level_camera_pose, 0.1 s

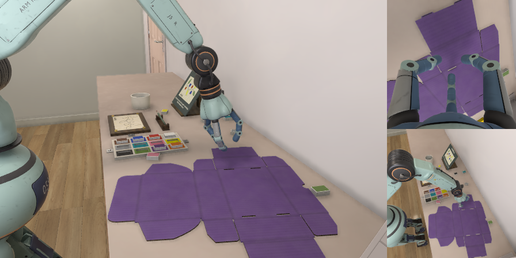R 93 347 820, 29 95 7, 68 -15 -72, 45, tips 0 -30 146, 26 15 146, -26 15 146. Base. Camera 418, 0 35 94, 100 0 0
R523587455529595507568485428045t500500500i500500500m500500500 B500500500

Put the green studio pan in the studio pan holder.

R534587447532594508567484427044
